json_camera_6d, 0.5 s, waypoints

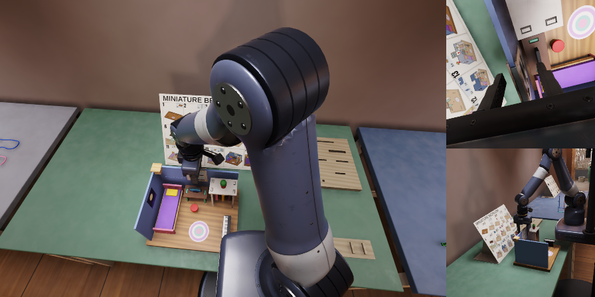R -89 82 712, 0 57 82, -10 81 -57, 51. Base. Head 5 55. Camera 787, 0 -57 -82
{"arm": {"position": [-0.089, 0.082, 0.712], "rotation": [0.995, 0.080, -0.058, -0.099, 0.814, -0.572], "gripper": 0.051}, "base": [0.000, 0.000, 0.000], "head": [0.095, 0.964]}

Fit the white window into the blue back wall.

{"arm": {"position": [-0.090, 0.052, 0.666], "rotation": [0.995, 0.081, -0.057, -0.099, 0.815, -0.571], "gripper": 0.060}, "base": [0.000, 0.000, 0.000], "head": [0.095, 0.963]}
